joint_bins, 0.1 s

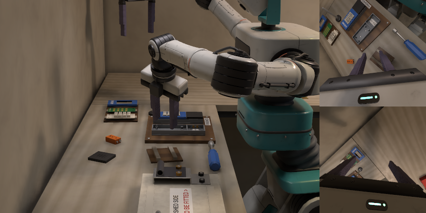R joints 142 55 -125 57 -71 113 -132, 450 -514 277, 1 1 -100, -77 -63 -1, 128. L joints 105 49 -95 117 -65 69 -65, 380 81 103, -5 -43 -90, -76 60 -25, 50. Torso joints 302. Base. Camera 471 1493 560, -5 -96 -28, -100 5 0

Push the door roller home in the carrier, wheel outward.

128 128 128 128 128 128 128 255 123 117 129 123 127 116 145 108 128 128 128 128
